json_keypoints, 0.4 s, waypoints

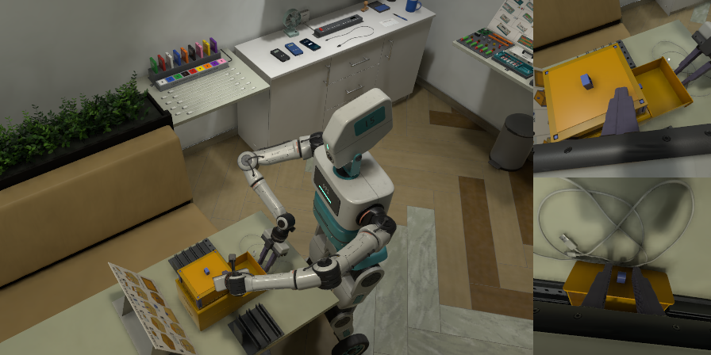R 388 -35 43, 42 9 -90, -21 98 0, 36. L 590 65 242, -3 -67 -74, -100 5 0, 0. Base. Camera 886 1101 1906, -28 -63 -72, -92 39 2
{"right": {"points": [337.6, -45.8, 151.5, 393.6, -62.5, 43.0, 381.7, -7.9, 42.9]}, "left": {"points": [593.8, 146.0, 331.0, 579.9, 65.6, 242.4, 599.9, 64.6, 242.4]}, "base": [0.0, 0.0, 0.000]}

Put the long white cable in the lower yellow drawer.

{"right": {"points": [318.8, -60.4, 215.9, 377.2, -97.5, 106.8, 357.4, -3.7, 106.5]}, "left": {"points": [593.9, 145.8, 328.3, 579.9, 65.7, 239.5, 600.0, 64.8, 239.5]}}
